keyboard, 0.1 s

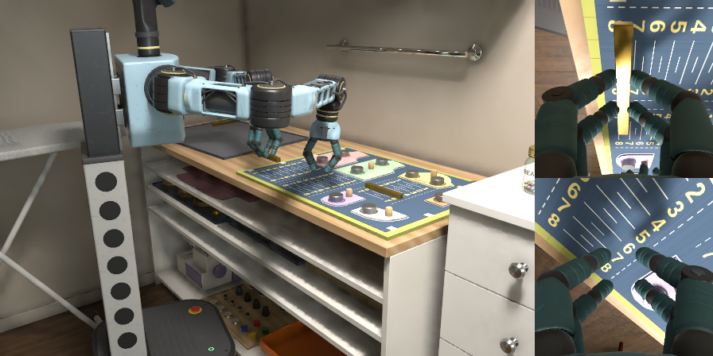R 136 424 1407, -11 99 2, 98 12 -15, 22, tips 18 -19 131, 19 19 131, -19 19 131, -19 -19 131. L -19 420 1559, 6 100 -8, 83 0 56, 7, tips 18 11 130, 19 -12 131, -19 -12 130, -19 11 130. Base. Camera 506, -1 31 95, 100 4 0

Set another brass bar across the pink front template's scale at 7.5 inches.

L> d1 f12 w1 x7
